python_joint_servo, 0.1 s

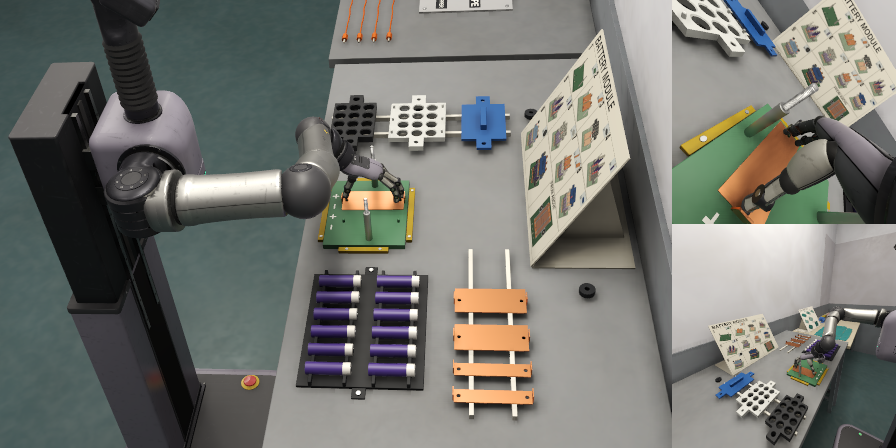R joints 94 3 72 105 -130 -80 108, 426 152 29, 3 2 -100, 100 7 3, 81, tips 16 -15 102, 18 88 104, 3 99 103, -10 89 102. Torso joints 760. Base. Camera 609 -1291 1263, -14 73 -67, 99 10 -9
arm.servo_j([1.640, 0.057, 1.256, 1.836, -2.274, -1.392, 1.885])
arm.gripper.move(0.081)
arm.move_thumb(0.016, -0.015, 0.102)
arm.move_index(0.018, 0.088, 0.104)
arm.move_middle(0.003, 0.099, 0.103)
arm.move_ring(-0.010, 0.089, 0.102)
torso.move(0.760)
base.move(0.000, 0.000, 0.000)

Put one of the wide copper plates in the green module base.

arm.servo_j([1.640, 0.056, 1.253, 1.836, -2.280, -1.395, 1.890])
arm.move_thumb(0.009, -0.022, 0.098)
arm.move_middle(0.003, 0.093, 0.104)
